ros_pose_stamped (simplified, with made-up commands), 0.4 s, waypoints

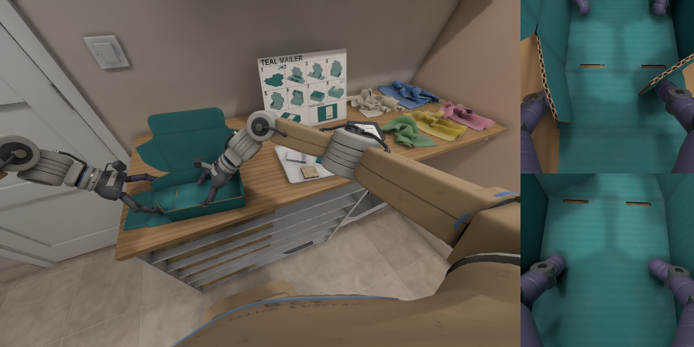R 454 75 17, 4 68 -74, 100 -5 0, 79, tips 0 -48 146, 0 48 146. L 477 196 29, -3 -71 -71, -100 1 4, 89, tips 0 54 147, 0 -51 147. Base. Camera 97 -21 482, 63 -19 -76, -28 -96 0
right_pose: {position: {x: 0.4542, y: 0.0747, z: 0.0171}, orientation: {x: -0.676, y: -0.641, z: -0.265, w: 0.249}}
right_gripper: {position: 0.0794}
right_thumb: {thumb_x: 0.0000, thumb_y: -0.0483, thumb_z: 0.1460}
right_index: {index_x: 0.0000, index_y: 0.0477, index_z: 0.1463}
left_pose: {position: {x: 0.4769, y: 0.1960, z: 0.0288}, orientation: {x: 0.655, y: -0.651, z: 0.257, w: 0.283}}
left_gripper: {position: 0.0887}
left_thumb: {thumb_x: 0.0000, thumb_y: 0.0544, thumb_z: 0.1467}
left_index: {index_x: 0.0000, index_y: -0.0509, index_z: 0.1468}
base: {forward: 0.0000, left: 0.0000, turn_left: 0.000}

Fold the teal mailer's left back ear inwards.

right_pose: {position: {x: 0.4537, y: 0.0735, z: 0.0059}, orientation: {x: -0.678, y: -0.643, z: -0.261, w: 0.244}}
right_gripper: {position: 0.0862}
right_thumb: {thumb_x: 0.0000, thumb_y: -0.0472, thumb_z: 0.1468}
right_index: {index_x: 0.0000, index_y: 0.0555, index_z: 0.1465}
left_pose: {position: {x: 0.4608, y: 0.1902, z: 0.0289}, orientation: {x: 0.638, y: -0.669, z: 0.262, w: 0.277}}
left_gripper: {position: 0.0303}
left_thumb: {thumb_x: 0.0000, thumb_y: 0.0346, thumb_z: 0.1464}
left_index: {index_x: 0.0000, index_y: -0.0187, index_z: 0.1435}
